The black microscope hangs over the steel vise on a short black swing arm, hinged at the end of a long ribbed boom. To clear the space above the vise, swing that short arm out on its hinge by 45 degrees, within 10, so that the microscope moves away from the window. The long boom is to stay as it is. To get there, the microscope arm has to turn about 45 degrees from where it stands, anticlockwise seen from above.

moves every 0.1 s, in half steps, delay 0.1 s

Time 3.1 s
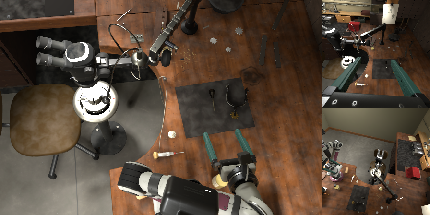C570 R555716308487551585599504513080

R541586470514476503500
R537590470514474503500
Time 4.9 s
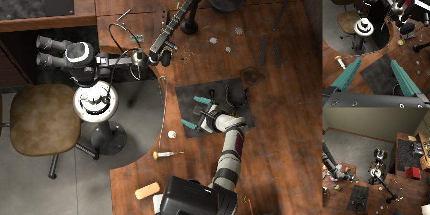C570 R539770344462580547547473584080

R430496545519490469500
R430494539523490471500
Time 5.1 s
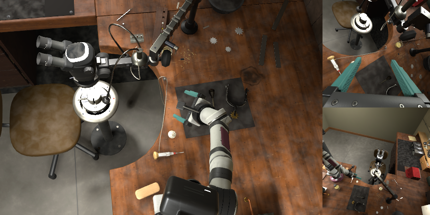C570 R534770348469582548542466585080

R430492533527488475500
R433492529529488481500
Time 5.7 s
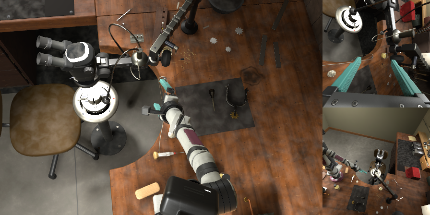C570 R514770358481571568518435573080

R441494523530476497500
R439496523530474499500
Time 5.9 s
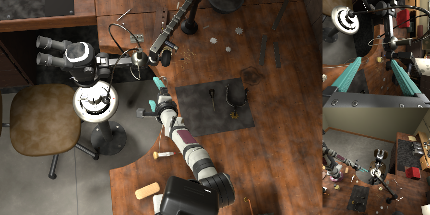C570 R508770361477565573511427568080

R443498521530474501500
R449496522530472501500
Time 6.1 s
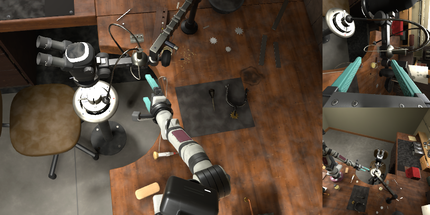C570 R502770363471557577504421561080

R453496520528472501500
R461496516526474503500
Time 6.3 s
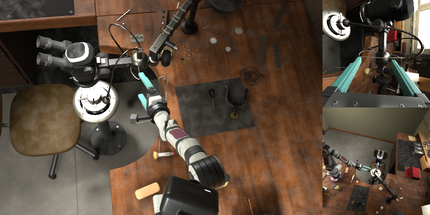C570 R497770365463549579499415552080

R467496510522478505500
R480498505514486505500
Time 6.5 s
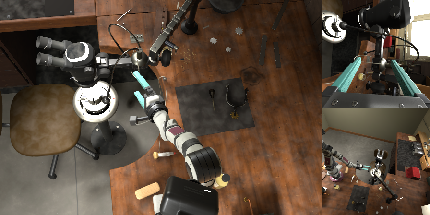C570 R494770367456541579495410544080

hold
hold
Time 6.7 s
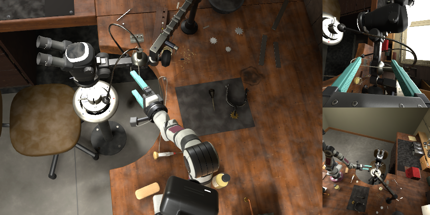C570 R492769367452538579495409541080

hold
R481512531500500500494
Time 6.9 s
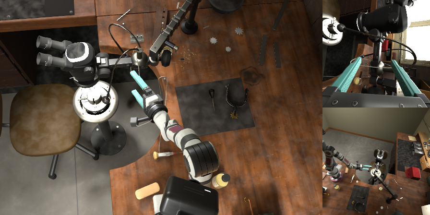C570 R492769367452537579495409540080

R459524564500500500489
R448532580
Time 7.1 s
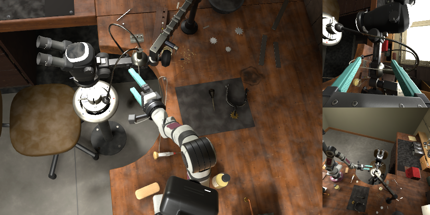C570 R489771372452538579495409540080

R448534582500500500490
R455532574
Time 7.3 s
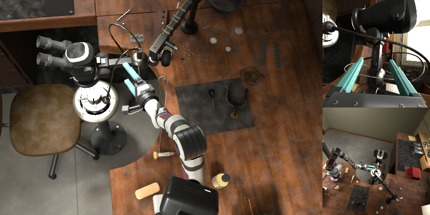C570 R483775381452538579495409541064

R463528562500500500496
R474520545
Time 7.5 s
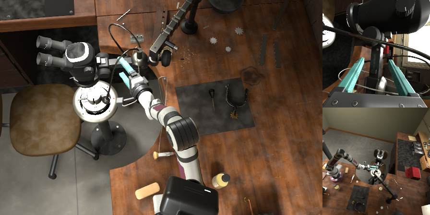C570 R479778389452538579495409541060

R483514529500500500460
R489506516500500500460
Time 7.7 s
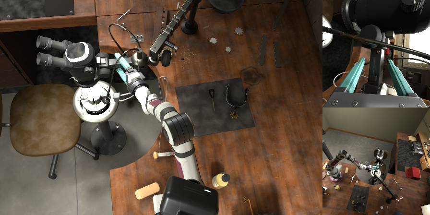C570 R476780393452538579495409541053

R496502506500500500460
R498504502500500500490
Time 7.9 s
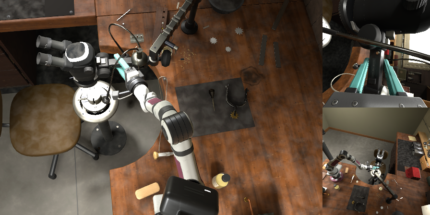C570 R475781394452538579495409541038

R498502500500500500490
R498502500500500500490
hold
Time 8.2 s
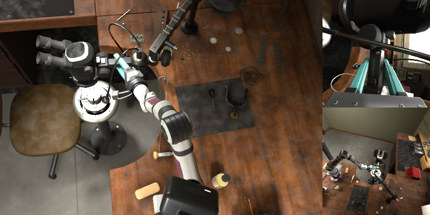C570 R475781394452538579495409540038

hold
hold
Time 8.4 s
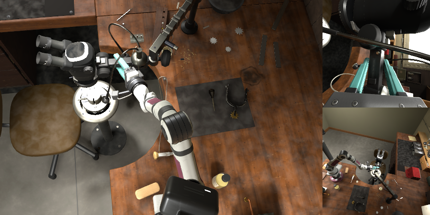C570 R475781394452537579495408540038

hold
R500502492498494500500
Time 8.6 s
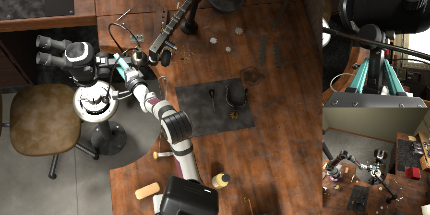C570 R475781394452537579495408540038

R501502482498486498500
R499502472498478498500
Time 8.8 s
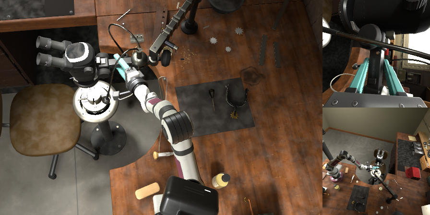C570 R475781393449537578494408540037

R502502466498474498500
R504502464498472498500
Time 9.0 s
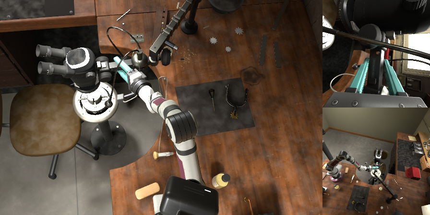C570 R476781390442537573490408539038

R504502464500470498500
R506502464500470498500
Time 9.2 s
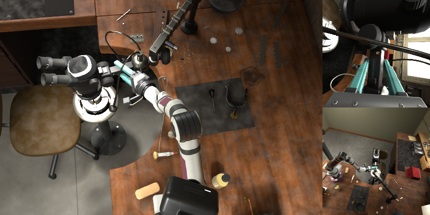C570 R476781386434537565486408538038

R508502464500470498500
R510502464500468498500
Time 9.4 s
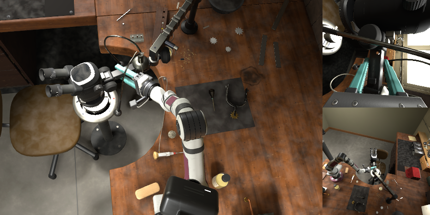C570 R477781383428537559483408536038

R510502464500468498500
R512502467500468498500
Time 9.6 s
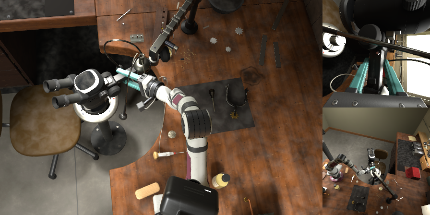C570 R479780379422537550479408534038

R514504467500468498500
R515504469502468496500
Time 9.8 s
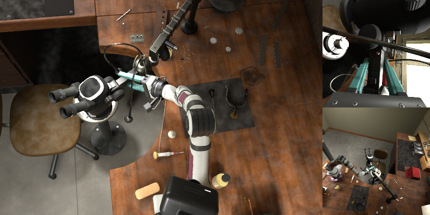C570 R481780375415537538474408531038

R515504471502468496500
R513504475502472496500
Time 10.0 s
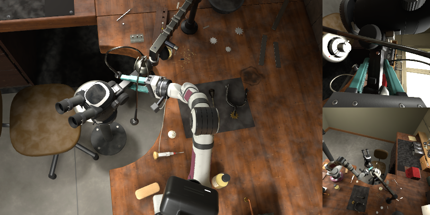C570 R484780372411537528471408528037

R511504478502476496500
R505504486502484496500
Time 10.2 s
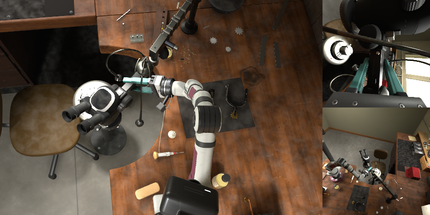C570 R486780370409537520469408525037

hold
hold
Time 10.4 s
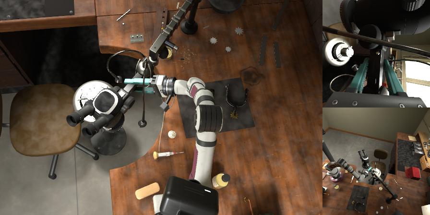C570 R486780369408536517468408524037

R494504498502498496517
R496504496
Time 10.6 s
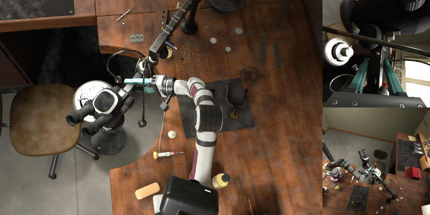C570 R486780369408536517468408524037

hold
hold
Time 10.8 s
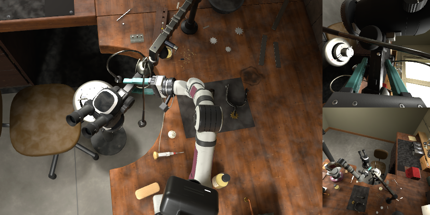C570 R486781368409537517467408524054

R504498500502500498525
R522490499500504500500
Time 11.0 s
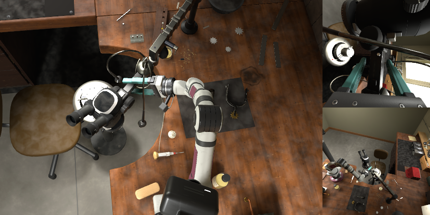C570 R486781368409537517467409523054

R544482494500508500500
R569472489500512500500
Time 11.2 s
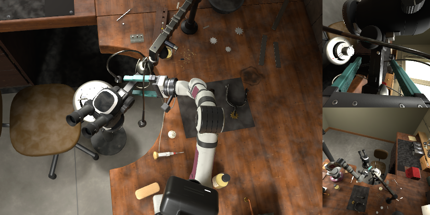C570 R489780368409537519467409524079

R587464488500514500500
R595460488500514500500
